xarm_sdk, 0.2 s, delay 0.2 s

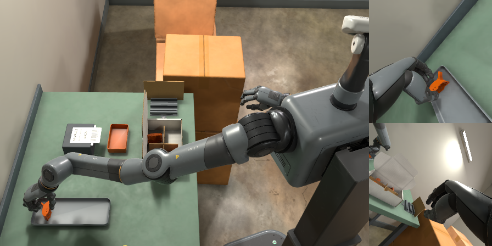R 420 36 204, 53 43 -73, 42 62 66, 14, tips 17 31 124, 25 62 124, 6 62 124, -13 40 67. L 328 844 57, -21 -3 -98, -38 -92 11, 37, tips 16 -20 123, 26 -74 125, 6 -73 125, -13 -40 66. Base. Camera -468 655 1332, 60 -24 -77, -35 -94 3
right.set_servo_cartesian([420.1, 35.6, 204.5, 138.0, 8.7, 138.4])
right.set_gripper_position(128)
right.move_thumb(16.9, 31.1, 123.6)
right.move_index(24.9, 62.3, 124.4)
right.move_middle(5.6, 62.0, 124.1)
right.move_ring(-13.1, 40.3, 66.6)
left.set_servo_cartesian([327.8, 844.2, 57.2, 173.8, 10.3, -23.6])
left.set_gripper_position(323)
left.move_thumb(16.4, -20.4, 123.4)
left.move_index(25.9, -73.6, 124.9)
left.move_middle(5.6, -73.4, 124.7)
left.move_ring(-13.1, -40.0, 66.2)
base.move(0.0, 0.0, 0.0)

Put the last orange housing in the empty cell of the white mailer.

right.set_servo_cartesian([419.9, 35.5, 204.6, 138.0, 8.7, 138.4])
right.move_thumb(17.0, 31.2, 123.6)
right.move_index(25.3, 61.7, 124.4)
right.move_middle(5.6, 61.7, 124.0)
right.move_ring(-13.3, 40.0, 66.0)
left.set_servo_cartesian([326.2, 844.0, 44.6, 173.9, 10.3, -23.6])
left.set_gripper_position(188)
left.move_thumb(17.1, -27.6, 123.4)
left.move_index(24.5, -63.2, 124.9)
left.move_middle(5.6, -64.7, 124.7)
left.move_ring(-13.2, -40.0, 66.3)
